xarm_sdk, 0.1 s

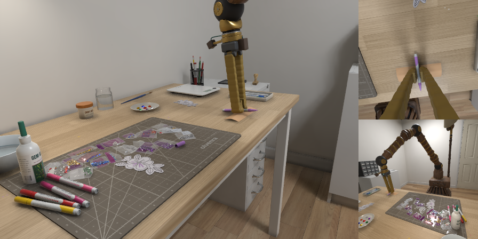R 870 -366 780, -14 0 -99, -1 -100 0, 8. Camera 535 444 1030, 56 -76 -32, -81 -58 -4
arm.set_servo_cartesian([869.6, -365.9, 779.9, 179.9, 8.1, -0.7])
arm.set_gripper_position(50)

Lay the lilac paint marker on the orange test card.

arm.set_servo_cartesian([869.6, -365.8, 779.9, 179.9, 8.1, -0.7])
arm.set_gripper_position(172)
